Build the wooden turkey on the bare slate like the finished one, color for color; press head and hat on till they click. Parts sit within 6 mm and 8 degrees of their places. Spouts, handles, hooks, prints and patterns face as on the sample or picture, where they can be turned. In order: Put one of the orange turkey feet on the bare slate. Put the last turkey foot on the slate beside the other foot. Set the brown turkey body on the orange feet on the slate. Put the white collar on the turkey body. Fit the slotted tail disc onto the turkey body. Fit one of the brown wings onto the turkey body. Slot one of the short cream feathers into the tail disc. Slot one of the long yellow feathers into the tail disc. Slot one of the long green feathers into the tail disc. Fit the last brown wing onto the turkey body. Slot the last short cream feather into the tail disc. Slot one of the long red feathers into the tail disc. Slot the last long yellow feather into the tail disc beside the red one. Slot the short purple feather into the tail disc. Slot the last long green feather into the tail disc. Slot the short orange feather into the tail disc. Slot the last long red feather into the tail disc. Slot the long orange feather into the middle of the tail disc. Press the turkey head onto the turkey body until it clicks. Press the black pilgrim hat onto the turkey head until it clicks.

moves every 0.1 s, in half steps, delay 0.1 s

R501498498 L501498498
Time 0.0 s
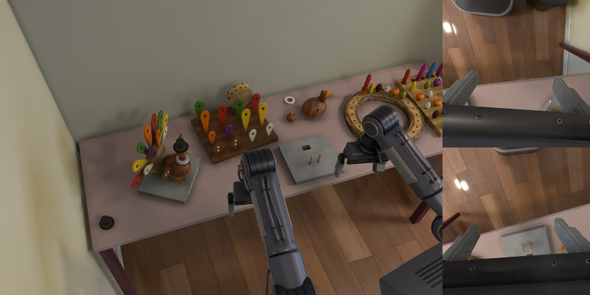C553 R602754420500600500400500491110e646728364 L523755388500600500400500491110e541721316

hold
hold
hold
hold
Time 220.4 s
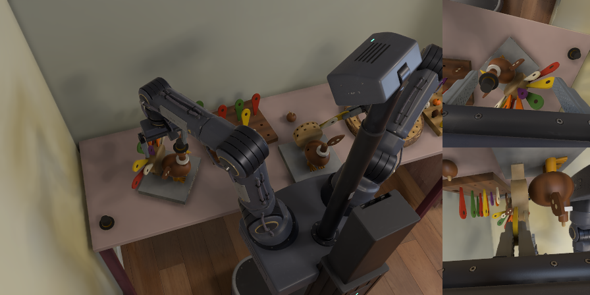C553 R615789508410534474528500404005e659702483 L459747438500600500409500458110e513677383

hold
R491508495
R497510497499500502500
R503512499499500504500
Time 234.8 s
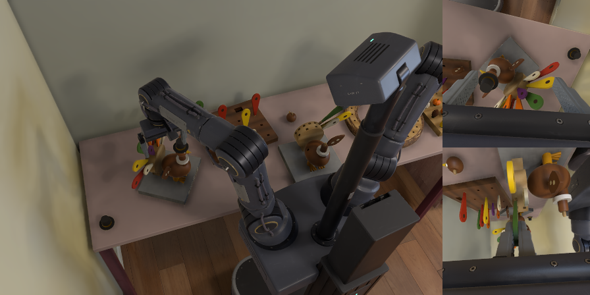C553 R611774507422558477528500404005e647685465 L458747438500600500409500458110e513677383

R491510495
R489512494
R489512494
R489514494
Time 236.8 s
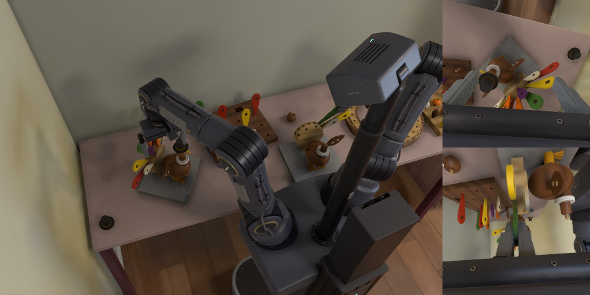C553 R608777506422558477528500404005e647686466 L458747438500600500409500458110e513677383

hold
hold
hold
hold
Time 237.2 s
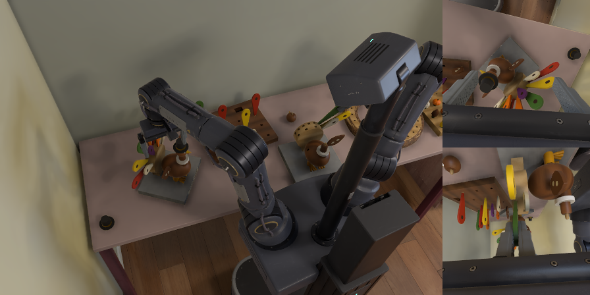C553 R608777506422558477528500404005e647686466 L458747438500600500409500458110e513677383

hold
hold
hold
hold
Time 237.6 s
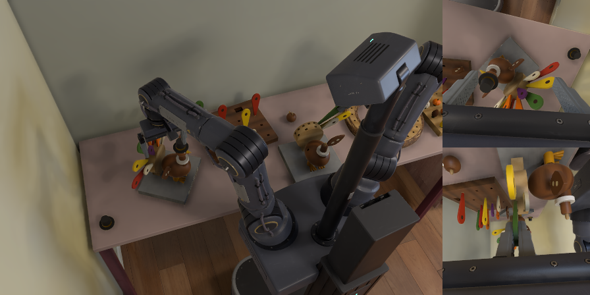C553 R608777506422558477528500404005e647686466 L458747438500600500409500458110e513677383

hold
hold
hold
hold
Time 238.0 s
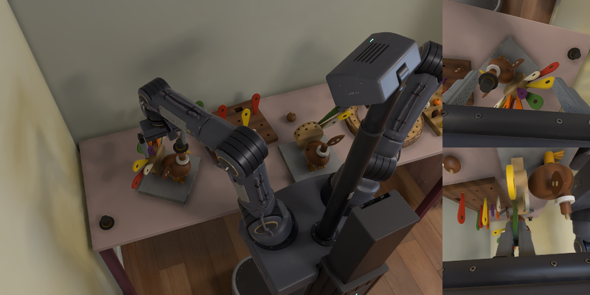C553 R608777506422558477528500404005e647686466 L458747438500600500409500458110e513677383

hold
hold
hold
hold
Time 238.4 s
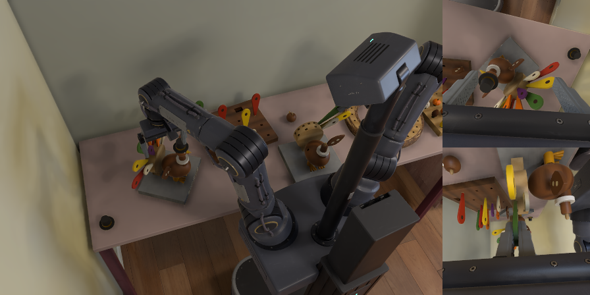C553 R608777506422558477528500404005e647686466 L458747438500600500409500458110e513677383

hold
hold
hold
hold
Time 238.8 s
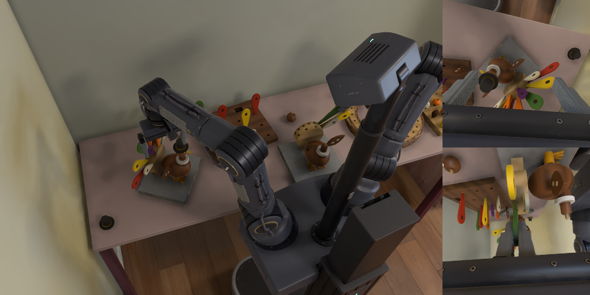C553 R608777506422558477528500404005e647686466 L458747438500600500409500458110e513677383

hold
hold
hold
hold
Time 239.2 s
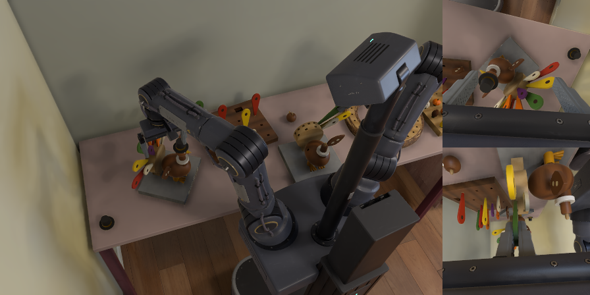C553 R608777506422558477528500404005e647686466 L458747438500600500409500458110e513677383

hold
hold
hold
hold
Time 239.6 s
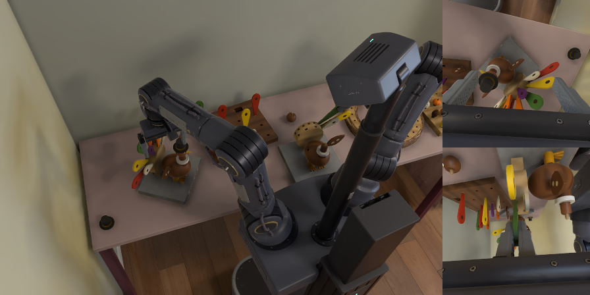C553 R608777506422558477528500404005e647686466 L458747438500600500409500458110e513677383

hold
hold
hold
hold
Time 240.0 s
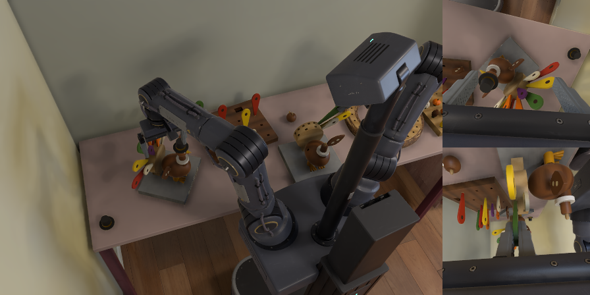C553 R608777506422558477528500404005e647686466 L458747438500600500409500458110e513677383

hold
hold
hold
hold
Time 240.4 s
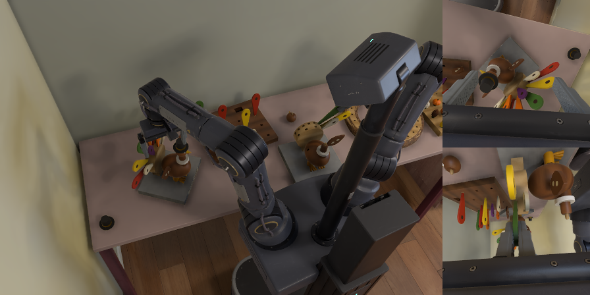C553 R608777506422558477528500404005e647686466 L458747438500600500409500458110e513677383

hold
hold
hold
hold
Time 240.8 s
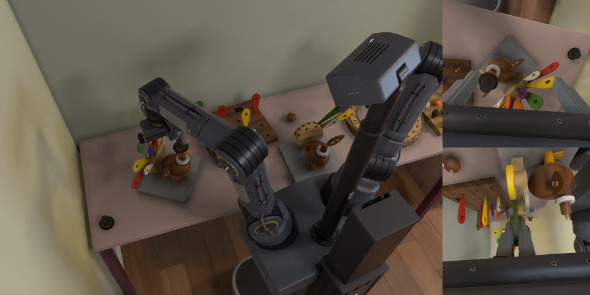C553 R608777506422558477528500404005e647686466 L458747438500600500409500458110e513677383

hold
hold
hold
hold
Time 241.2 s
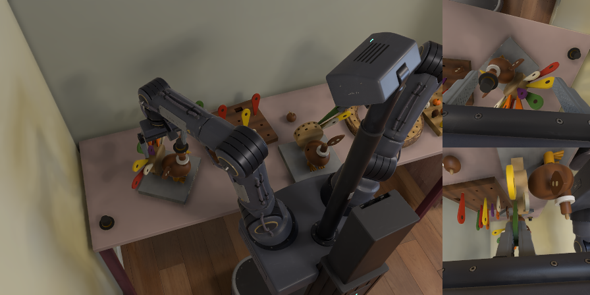C553 R608777506422558477528500404005e647686466 L458747438500600500409500458110e513677383

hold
R504504499
R508508501499500502500
R510508501499500502500
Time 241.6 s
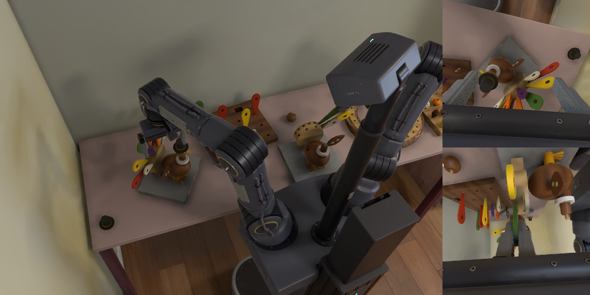C553 R609777506421557477528500404005e647686467 L458747438500600500409500458110e513677383

R509508499499500502510
R505506498
hold
R501502498
